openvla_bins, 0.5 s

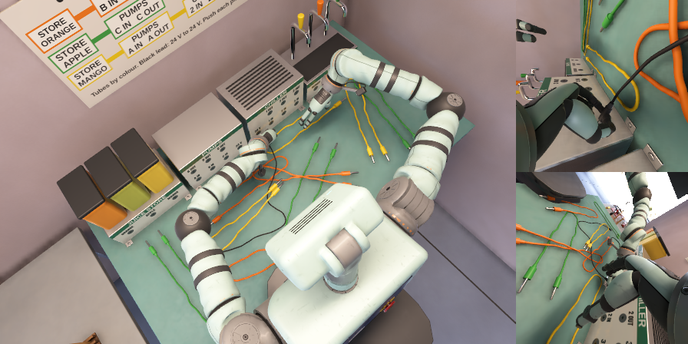R 186 -179 1098, 2 31 95, -77 62 -18, 81, tips 13 -10 103, 18 89 104, 3 90 105. L 16 -124 1208, -30 -14 94, -78 61 -16, 2, tips 18 -29 90, 15 -48 93, 5 -38 54. Base. Camera 1104, -10 -39 -92

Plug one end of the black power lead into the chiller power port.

128 128 128 128 128 128 255 128 128 128 128 128 128 128 128 128 128 128 131 99 149 124 0 128 128 128 128 128 128 128 128 128 128 128 128
